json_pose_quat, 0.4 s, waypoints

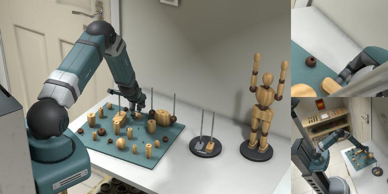R 603 325 24, -3 7 -100, 92 39 0, 12, tips 15 26 124, 16 62 125, 6 44 72. Camera -395 -1052 1194, 51 67 -54, 80 -60 0
{"arm": {"position": [0.603, 0.325, 0.024], "rotation": [0.034, -0.551, -0.834, -0.020], "gripper": 0.012, "thumb": [0.015, 0.026, 0.124], "index": [0.016, 0.062, 0.125], "middle": [0.006, 0.044, 0.072]}}

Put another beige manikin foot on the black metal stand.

{"arm": {"position": [0.603, 0.324, 0.026], "gripper": 0.000, "thumb": [0.016, 0.033, 0.123], "index": [0.016, 0.055, 0.123], "middle": [0.006, 0.044, 0.068]}}
